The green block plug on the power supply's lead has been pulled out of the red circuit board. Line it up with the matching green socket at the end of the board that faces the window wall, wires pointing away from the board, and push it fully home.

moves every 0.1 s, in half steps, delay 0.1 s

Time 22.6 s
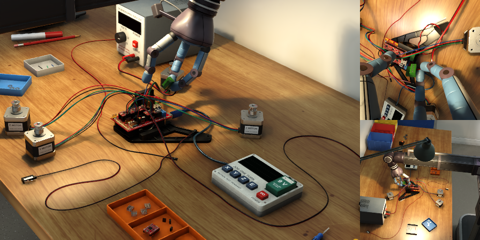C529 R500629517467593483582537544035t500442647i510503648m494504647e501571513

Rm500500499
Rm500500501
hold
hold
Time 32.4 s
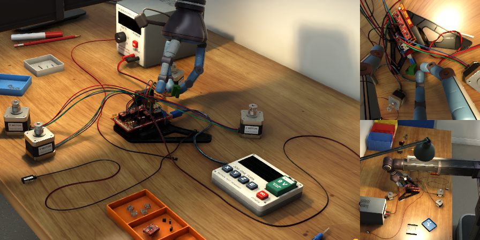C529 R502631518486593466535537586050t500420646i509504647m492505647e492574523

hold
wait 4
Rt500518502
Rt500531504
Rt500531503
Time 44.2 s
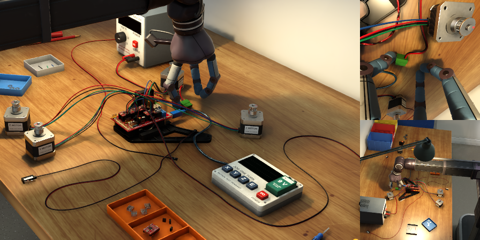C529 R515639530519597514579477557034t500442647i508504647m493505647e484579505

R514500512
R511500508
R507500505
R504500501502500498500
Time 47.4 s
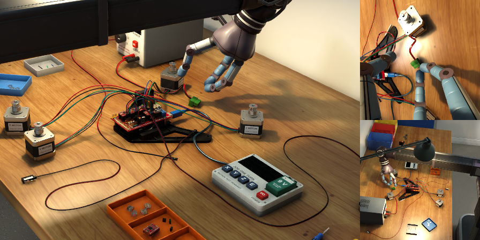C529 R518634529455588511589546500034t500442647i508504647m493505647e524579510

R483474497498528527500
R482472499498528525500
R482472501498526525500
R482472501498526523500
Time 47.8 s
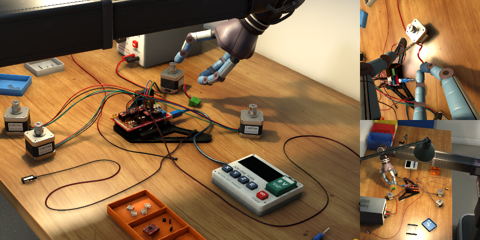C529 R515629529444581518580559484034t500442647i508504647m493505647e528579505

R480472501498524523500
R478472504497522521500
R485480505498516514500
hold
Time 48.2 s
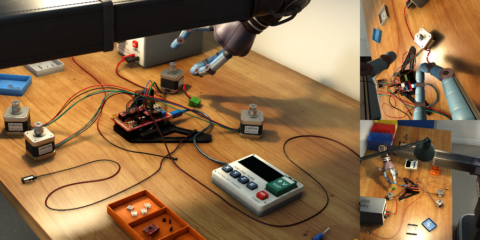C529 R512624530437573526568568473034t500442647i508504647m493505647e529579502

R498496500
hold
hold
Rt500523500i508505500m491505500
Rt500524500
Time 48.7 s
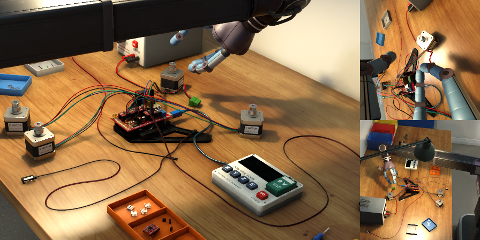C529 R511623530436572527566569471034t500442647i508504647m493505647e529579501

Ri508505499m492505499
Ri509505499m490506500
Ri509505500
hold
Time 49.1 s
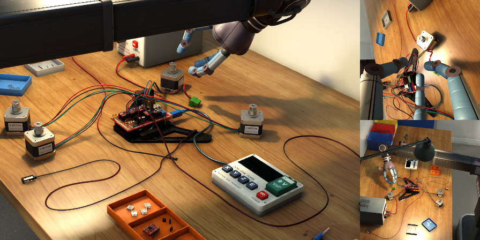C529 R511623530436572527566569471032t500466647i516509646m483510646e529579501

hold
Ri501501500
Rm499500500
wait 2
R500504500e502506498
R500518500e502520498
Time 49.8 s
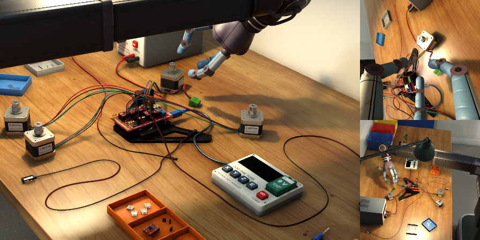C529 R511623530436572527566569471041t500466647i523513646m477513646e529579501

R500536500e500536498
R500552500e498548500
R500556500e500554498
R500548500e502550498
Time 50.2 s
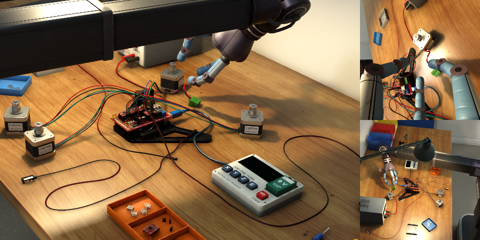C529 R511628530436572527566569471041t500466647i523513646m477513646e529584501

R500530500e502534498
Re502516498
hold
hold
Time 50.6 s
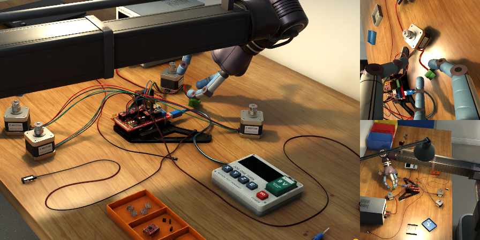C529 R511635530436572527566569471041t500466647i523513646m477513646e529590501

R497500496
R497500492502500500500
R496500488
R496500488
hold
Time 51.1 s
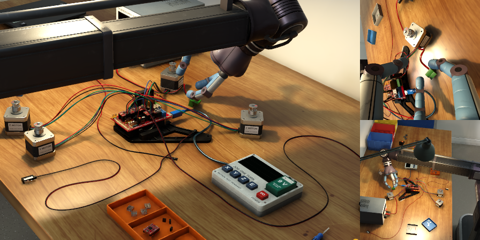C529 R511635529436572527566569472041t500466647i523513646m477513646e528590500

hold
R500500498
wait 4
R500504500
R500506500
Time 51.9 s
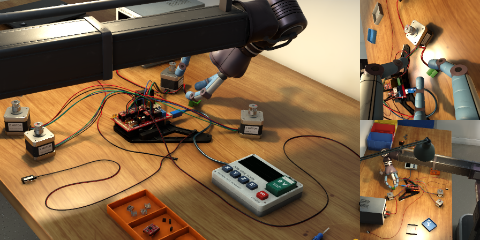C529 R510635528436572528566569472041t500466647i523513646m477513646e528590499

R500508500
R500508500
R500510500
R500510500
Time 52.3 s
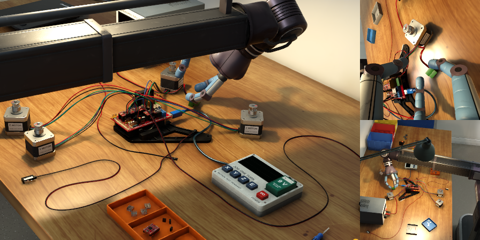C529 R510636528436572528566569472041t500466647i523513646m477513646e528591499

R500510500
R500512500
R500512500
R500512500
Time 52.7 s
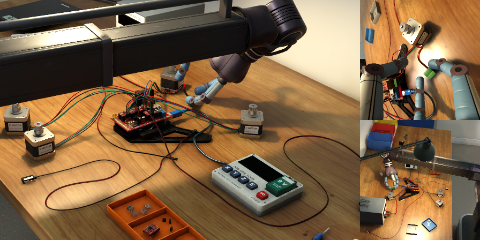C529 R510638528436572528566569472041t500466647i523513646m477513646e528593499

R500510498
R500508498
R500508498e500508498
R500506500e500508500
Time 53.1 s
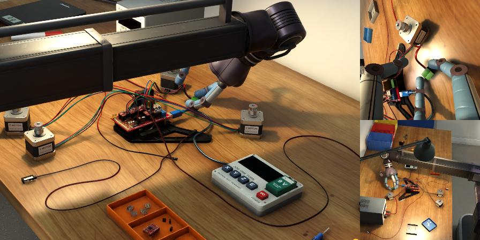C529 R510640528436572528566569472041t500466647i523513646m477513646e528595499

R500506500e500508500
Re500504500
hold
hold
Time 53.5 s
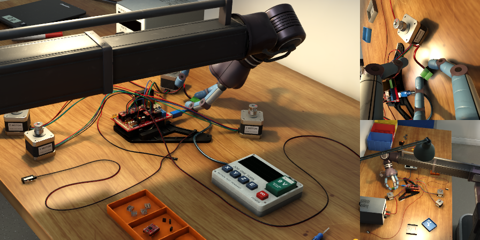C529 R510641528436572527566569472041t500466647i523513646m477512646e528596499

Ri497498501m504499501
hold
hold
Ri497498501m503499501
Ri496498500m504498500
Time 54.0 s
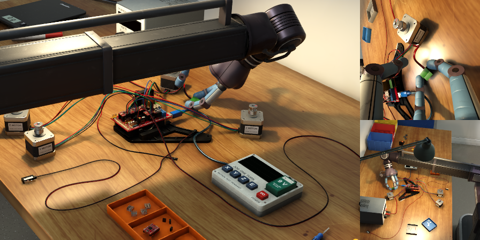C529 R510641528436572527566569472037t500466647i520512647m480511647e528596499

R500500500i496498500m504498500
Ri495497499m505497499
Ri495497499m505498499
Ri494497498m506498498
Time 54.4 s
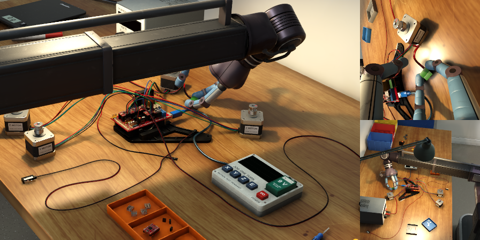C529 R511641528436572528566569472032t500466647i517509648m483509648e528596499

Ri492497497m507499498
Ri492498497m508499497
Ri491499497m509500497
Ri491500497
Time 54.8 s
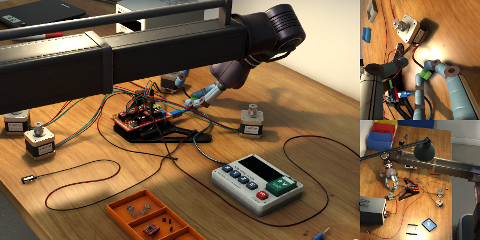C529 R511641528436572528566569472031t500466647i516508648m484508648e528596499

Rt500506501i490501497m510501497
hold
Rt500507500
Rt500505499i492499497m508499497
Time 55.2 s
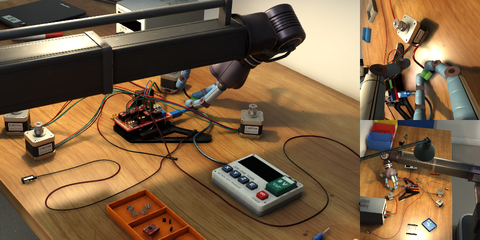C529 R511641528436572528566569472028t500471648i516509648m484510648e528596499

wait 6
R500496500
R500484500e500486500
R500470500e500470500
R500460500e500462500
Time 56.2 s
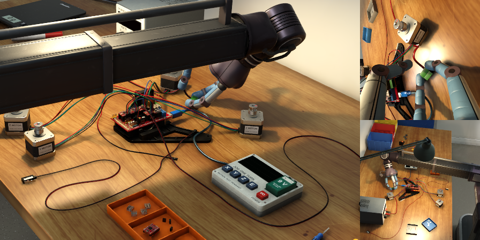C529 R511640528436572528566569472026t500475647i516510648m484510648e528596499

R498466500e500468500
Re500484500
hold
hold
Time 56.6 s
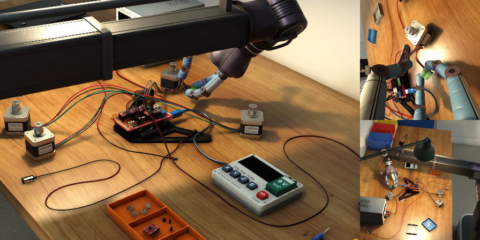C529 R510634528436572528566569472026t500475647i516510648m484510648e528590499

hold
hold
R502500498510490496500
R501500496519480493500
R501500496526472488500
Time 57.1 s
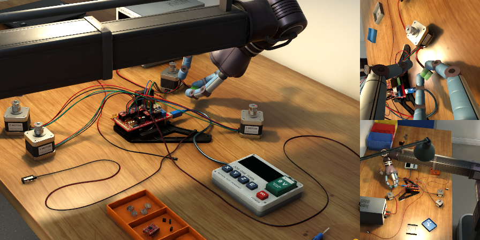C529 R510634528436572528568569476026t500475647i516510648m484510648e528590499

R501500496530468487500
R502500498530468487500
R501500496530468487500
R502500498528468487500
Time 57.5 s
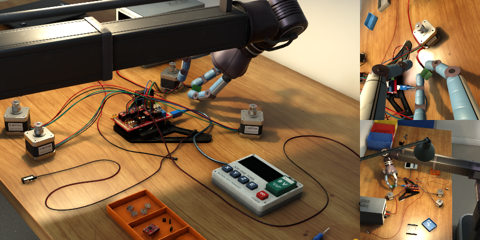C529 R511634528436572528575566501026t500475647i517510648m484510648e528590498

R501498496528468485500
R501498496528468485500
R503498495530470485500
R504500497530470487500
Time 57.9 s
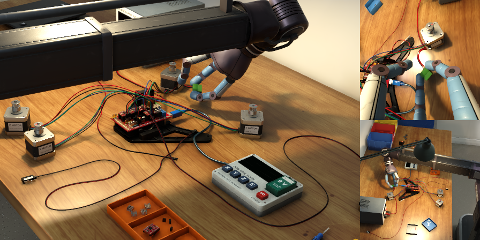C529 R511634527437572529577557527026t500475647i517510648m484510648e528590497

R504500497528470487500
R502500498528468487500
R502500498528468485500
R504500497528468485500
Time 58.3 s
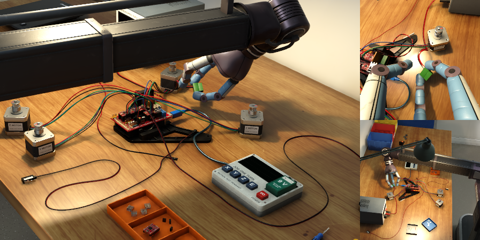C529 R511635527437572530574545550026t500475647i517510648m484510648e528590496

R504500497528468485500
R504498497528468485500
R504498497528468485500
R504498497528470485500
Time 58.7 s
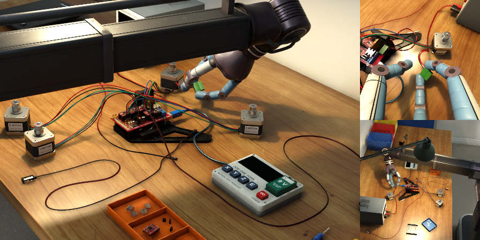C529 R512635526437572530566528570026t500475647i517510648m484510648e529590496

R504500497530470487500
R504500497530468487500
R504500497528468485500
R504500499528468485500
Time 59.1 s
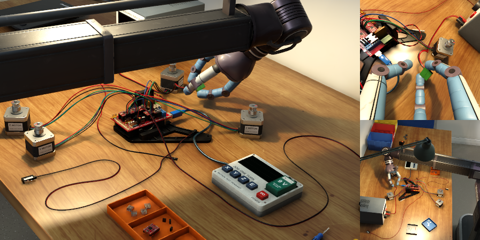C529 R513635526438572531551507586026t500475647i517510648m484510648e529590495

R504500499528468485500
R504500499528468485500
R504500499528470485500
R504498499528470485500
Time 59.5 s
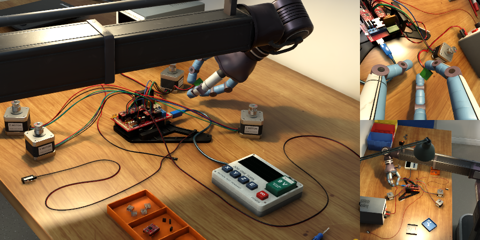C529 R513635526438572531536490593026t500475647i517510648m484510648e530590495

R504498499528468485500
R504500499528468485500
R504500499528468483500
R504500499528470483500
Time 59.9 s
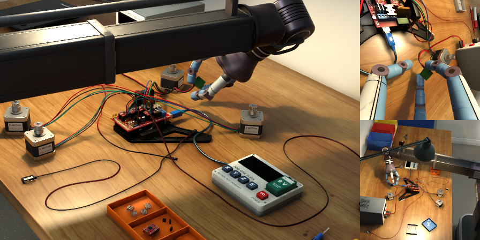C529 R514635526438572532516472595025t500475647i516510648m484510648e530590494

R504498499528468485500
R504498499528468485500
R506498501528468485500
R506500501528470483500
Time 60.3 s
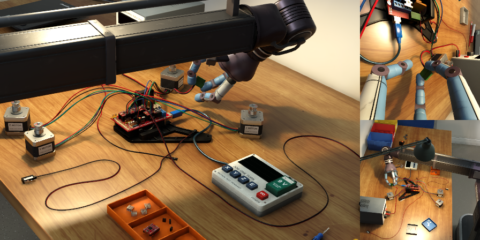C529 R515635526438572533495455589025t500475647i516510648m484509648e531590494

R504500501528470483500
R504500499528470483500
R504498499526470486500
R504498501518478489500
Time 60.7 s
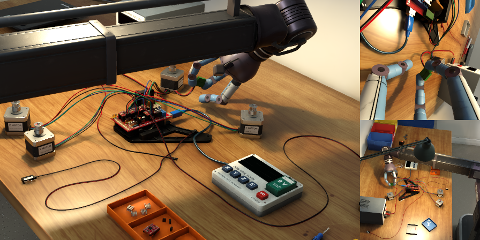C529 R516635526439572534475442578025t500475647i516510648m484509648e531590494

hold
R500500500
hold
hold
hold
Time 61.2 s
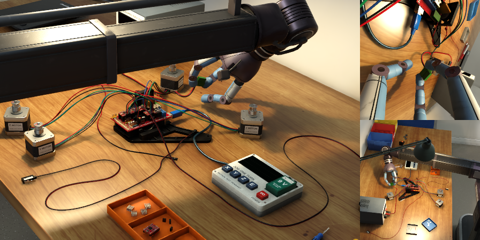C529 R516635526439572533467439572026t500475647i517510648m484509648e531590494

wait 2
R502500498513494494500
R504500497524486486500
R507500495533482478500
R508498497537482476500
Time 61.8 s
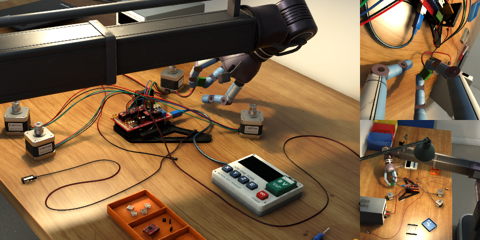C529 R516635526441572536463436567026t500475647i517510648m484509648e531590492

R508498497536484472500
R506498497534486470500
R506500497533488468500
R506498497531490467500
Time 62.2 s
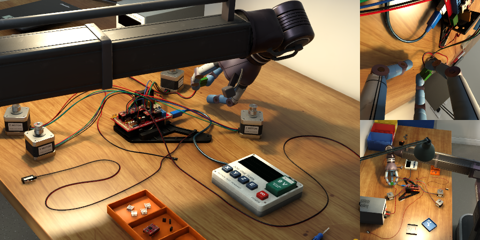C529 R518635526448572546447431548026t500475647i517510648m484509648e528590486

R506500497531492465500
R504500499528496463500
R502500500524502462500
R502500500522508460500
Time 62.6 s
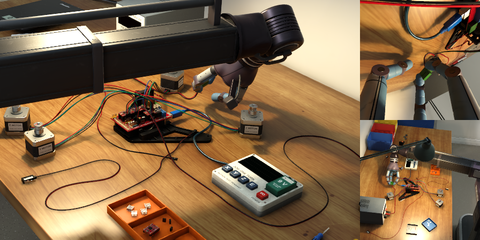C529 R519635526460572557431436532025t500475647i516511648m484509648e521590480

R500500500518512459500
R500498502515514457500
R501500504511514456500
R501498504507516456500
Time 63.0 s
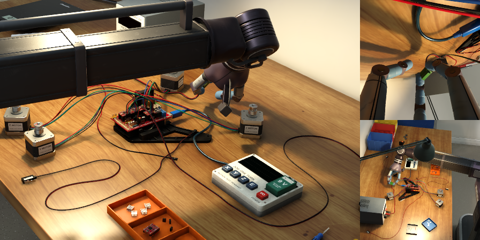C529 R520635527481572567418450530026t500475647i517511648m484509648e509590475

R499500504501516455500
R499500506497516456500
R499500506493516457500
R499498506491516457500
